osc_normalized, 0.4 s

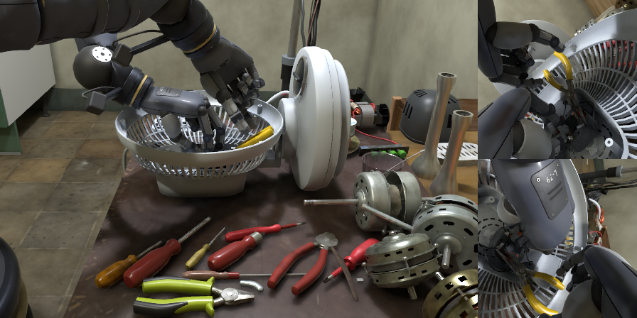R 698 12 124, 52 -36 -77, 21 93 -30, 39, tips 15 10 125, 15 84 126, 7 44 74, -10 40 66, -22 39 59. L 632 59 49, 40 2 -92, -92 8 -39, 0, tips 14 -39 122, 23 -49 124, 6 -58 125, -10 -41 60, -22 -40 55. Camera 666 -646 396, 3 89 -45, 100 -2 2

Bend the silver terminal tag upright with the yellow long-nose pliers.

[-0.016, -0.030, 0.004, 0.111, 0.046, -0.049, 0.36, 0.000, 0.032, 0.000, 0.002, -0.043, 0.000, -0.006, -0.001, 0.004, 0.000, 0.001, 0.005, 0.000, 0.000, 0.000, 0.000, 0.000, 0.000, 0.000, 0.000, 0.000, 1.00, 0.000, 0.000, 0.000, 0.000, 0.000, 0.000, 0.000, 0.000, 0.000, 0.000, 0.000, 0.000, 0.000, 0.000, 0.000]
